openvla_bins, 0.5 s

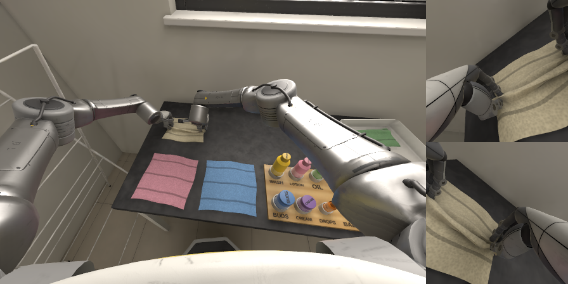R -68 -73 894, 0 61 79, 9 -79 61, 1, tips 18 45 133, 26 62 136, 6 63 135, -11 56 132. L -253 -83 912, 0 61 79, -9 79 -61, 2, tips 19 -49 130, 26 -67 135, 7 -68 135, -11 -62 132. Base. Head -4 52. Camera 693, 0 -61 -79

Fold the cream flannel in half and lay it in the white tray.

128 119 116 128 128 128 0 128 128 128 128 128 128 128 128 128 128 128 128 128 117 114 128 128 128 0 129 128 128 128 128 128 128 129 127 128 128 128 128 128 128 128 128
